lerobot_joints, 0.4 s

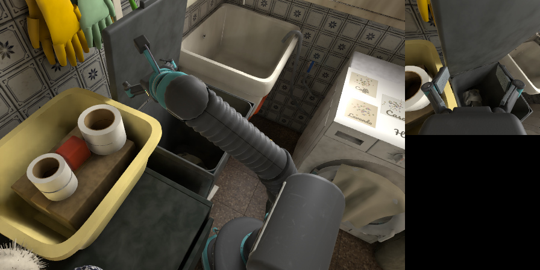R joints -65 6 45 -45 80 22, 415 375 647, 87 22 -43, 35 -90 25, 96. Torso joints 137. Camera -107 417 1066, 57 -24 -79, -29 -95 8
{"j1.pos": -64.9, "j2.pos": 5.9, "j3.pos": 45.4, "j4.pos": -45.0, "j5.pos": 80.0, "j6.pos": 21.7, "grip.pos": 100, "t1.pos": 137.0}

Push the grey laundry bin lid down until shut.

{"j1.pos": -70.2, "j2.pos": 13.3, "j3.pos": 34.7, "j4.pos": -58.6, "j5.pos": 76.3, "j6.pos": 32.8, "grip.pos": 100, "t1.pos": 137.0}
